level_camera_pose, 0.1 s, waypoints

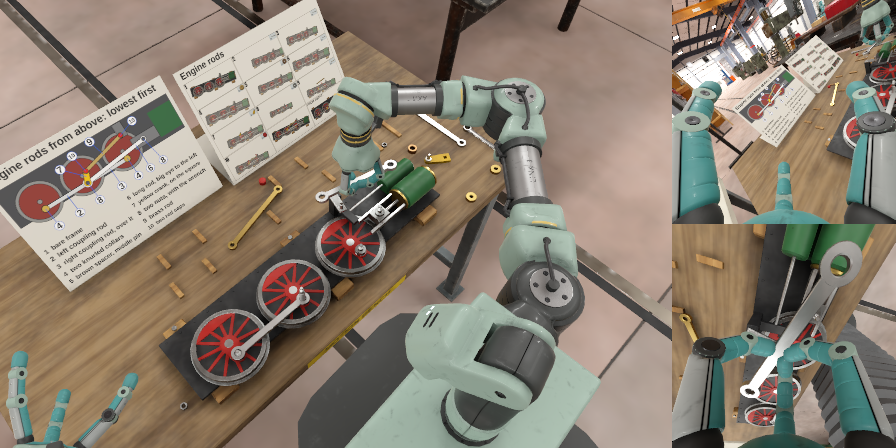R 39 917 686, 3 100 -4, 49 -5 -87, 7, tips 0 -19 132, 5 5 132, -6 5 132. L -378 753 219, 1 7 100, 100 1 -1, 142, tips 0 82 147, 71 -41 147, -71 -41 147. Base. Camera 1071, 0 84 54, 100 0 0
R510729421503600496549495413007t500500500i500500500m500500500 L406688305501507600600501499142t500500500i500500500m500500500 B500500500

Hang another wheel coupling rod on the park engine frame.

R510730422503600495550494414000t500514491i484489484m514488486 L405688305501507600600502499142 B487533475
